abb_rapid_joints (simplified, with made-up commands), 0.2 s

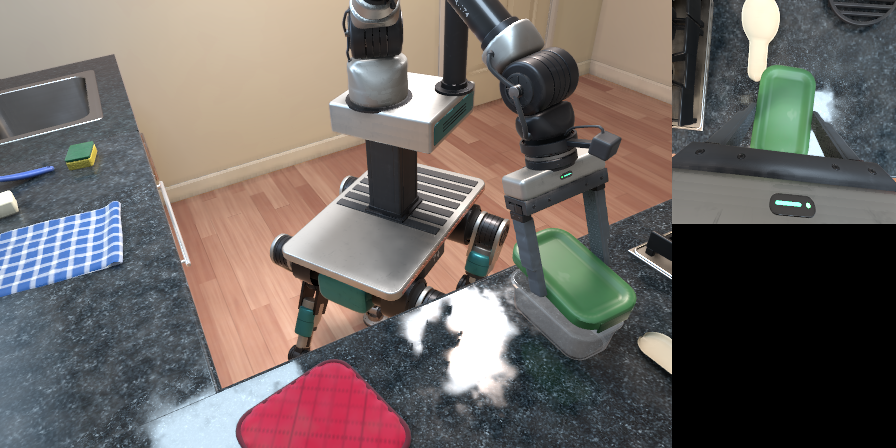R joints -34 42 29 88 -23 35 14, 384 533 114, 12 32 -94, 83 -55 -8, 97. Torso joints 276. Camera 990 613 638, -62 -51 -60, -57 82 -10
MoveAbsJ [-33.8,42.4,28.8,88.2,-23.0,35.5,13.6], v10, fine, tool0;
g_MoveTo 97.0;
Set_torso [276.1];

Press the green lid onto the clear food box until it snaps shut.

MoveAbsJ [-32.9,44.8,29.7,88.6,-24.1,33.4,11.4], v100, fine, tool0;
g_MoveTo 89.1;
